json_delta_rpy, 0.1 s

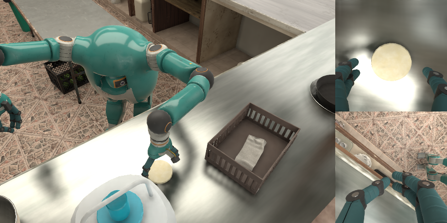R 573 -220 139, -1 0 -100, -100 3 1, 3, tips 0 -10 145, 12 10 147, -12 9 147. L 596 329 52, 0 -1 -100, 77 -63 1, 120, tips 0 69 145, 12 -68 147, -12 -68 147. Camera 1063 427 816, -69 -11 -71, -15 99 0

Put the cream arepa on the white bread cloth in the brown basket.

{"right": {"grip": 0.03}}
